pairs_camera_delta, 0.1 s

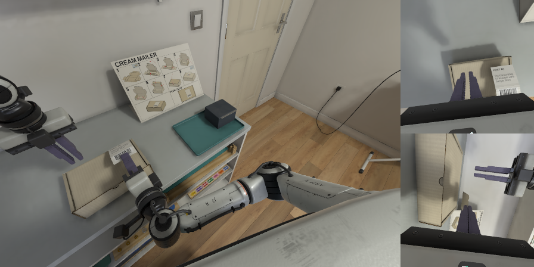R -239 79 476, -63 -49 60, -8 -73 -68, 0. L -396 76 465, -7 60 79, 76 -48 43, 12. Base. Head -18 48. Camera 542, 0 -67 -74

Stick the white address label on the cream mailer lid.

R: position x=-40 y=+24 z=-14 rotation rx=-0.5 ry=-0.3 rz=-0.4 grip=-1 | L: rotation rx=+0.0 ry=+0.1 rz=+0.0
